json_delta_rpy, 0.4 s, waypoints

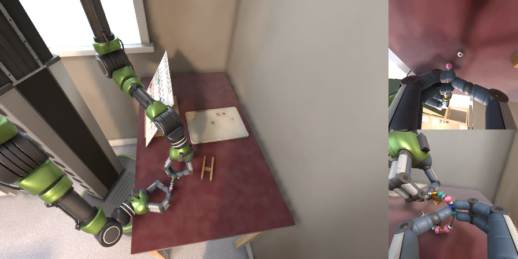R 471 -94 58, 80 60 4, 58 -79 19, 4, tips 0 -11 129, 12 9 130, -12 11 131. L 463 -26 52, -3 -48 -88, 97 21 -15, 0, tips 0 6 128, 12 -5 130, -12 -4 130. Base. Camera 625 -303 732, -20 61 -77, 94 35 2

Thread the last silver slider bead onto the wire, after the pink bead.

{"right": {"position": {"x": 0.1, "y": 0.7, "z": 0.0}, "rotation": {"roll": 0.1, "pitch": 0.4, "yaw": 0.0}, "grip": 0.00, "thumb": {"thumb_x": 0.0, "thumb_y": 2.9, "thumb_z": -1.6}, "index": {"index_x": 0.0, "index_y": -2.2, "index_z": -1.0}, "middle": {"middle_x": 0.0, "middle_y": -8.0, "middle_z": -5.9}}, "left": {"position": {"x": 0.0, "y": 0.1, "z": -0.4}, "rotation": {"roll": 0.2, "pitch": 0.0, "yaw": 0.0}, "grip": 0.01, "thumb": {"thumb_x": 0.0, "thumb_y": -0.5, "thumb_z": -1.0}, "index": {"index_x": 0.0, "index_y": 0.2, "index_z": -0.5}, "middle": {"middle_x": 0.0, "middle_y": 0.4, "middle_z": -0.6}}, "base": {"forward": -0.1, "left": -0.2, "turn_left": -0.1}}
